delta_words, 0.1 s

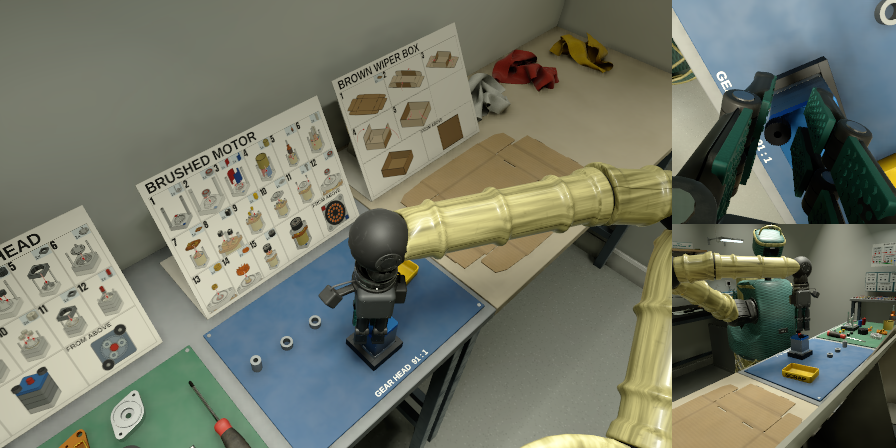R 64 770 463, -1 100 1, -4 -1 100, 24. Camera 890, 1 74 67, 100 -1 0

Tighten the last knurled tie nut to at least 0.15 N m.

R right 2 down 1 near 7 ccw 27
